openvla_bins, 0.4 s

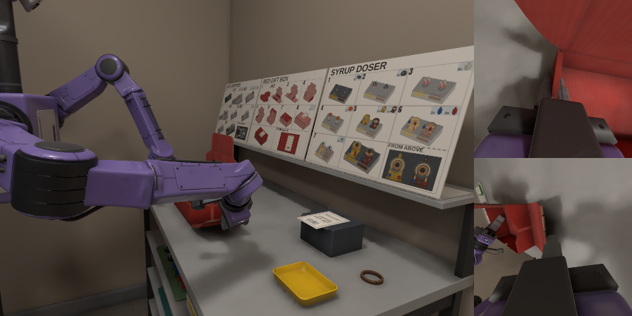R -27 177 768, -16 62 77, 41 75 -52, 0. L -154 138 1098, 56 72 40, 42 17 -89, 13. Base. Camera 1225, 2 -98 -18

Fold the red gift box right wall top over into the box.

117 98 147 138 126 131 0 128 128 128 128 128 128 11 128 128 128
